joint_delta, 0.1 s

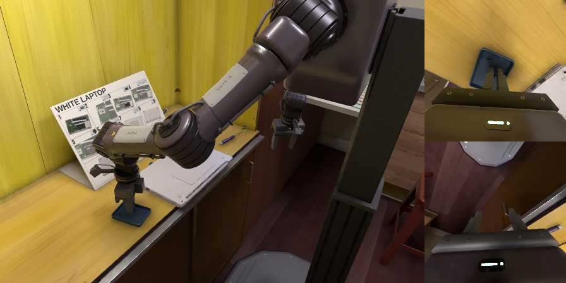R joints 0 63 -67 122 -31 -64 -27, 193 -225 817, 11 -13 -99, 74 67 0, 60. L joints 30 41 -47 62 -63 -33 -64, 463 331 777, 0 0 -100, 49 -87 0, 7. Torso joints 864. Base. Camera -107 846 1501, 42 -73 -54, -85 -52 5

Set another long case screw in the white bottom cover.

L500500500500499500500497 B500500500
